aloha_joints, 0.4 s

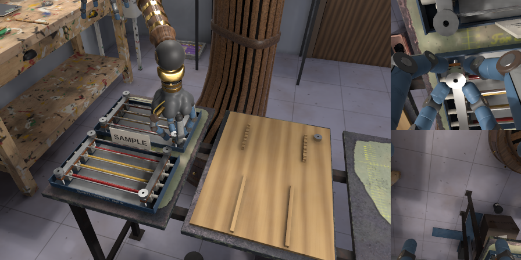R joints 84 65 -101 133 64 -100 -41, 462 -353 237, 0 0 -100, 0 100 0, 195, tips 0 -110 179, 109 0 179, 0 109 179, -109 0 179. L joints -30 73 115 94 -70 -68 90, 628 400 68, 0 0 -100, 95 -33 0, 35, tips 0 28 179, 27 0 179, -1 -27 179, -27 0 179. Torso joints 490. Camera 1049 1027 730, -48 -59 -65, -77 63 -1
[-0.532, 1.280, 2.002, 1.640, -1.216, -1.183, 1.565, 0.18, 0.000, 0.028, 0.179, 0.027, 0.000, 0.179, -0.001, -0.027, 0.179, -0.027, 0.000, 0.179, 1.472, 1.129, -1.757, 2.323, 1.121, -1.742, -0.716, 1.00, 0.000, -0.110, 0.179, 0.109, 0.000, 0.179, 0.000, 0.109, 0.179, -0.109, 0.000, 0.179, 0.490]

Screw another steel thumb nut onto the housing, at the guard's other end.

[-0.492, 1.349, 2.071, 1.636, -1.281, -1.108, 2.338, 0.18, 0.000, 0.027, 0.179, 0.027, 0.000, 0.179, -0.001, -0.027, 0.179, -0.027, 0.000, 0.179, 1.472, 1.128, -1.759, 2.322, 1.119, -1.741, -0.717, 1.00, 0.000, -0.110, 0.179, 0.109, 0.000, 0.179, 0.000, 0.109, 0.179, -0.109, 0.000, 0.179, 0.490]
